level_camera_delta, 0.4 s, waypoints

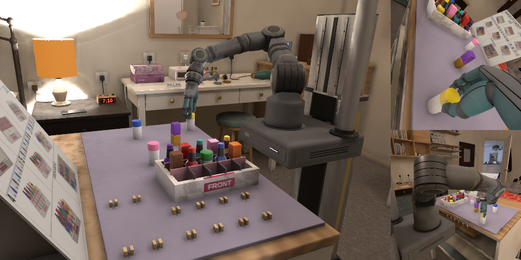R -10 304 1100, 0 100 0, -35 0 -94, 25, tips 13 25 105, 19 63 108, 2 62 108. Base. Camera 377, 1 32 95, 100 -2 0

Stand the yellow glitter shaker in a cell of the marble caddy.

R499482498500500500485t499507499i500496500m501496499 B500500500
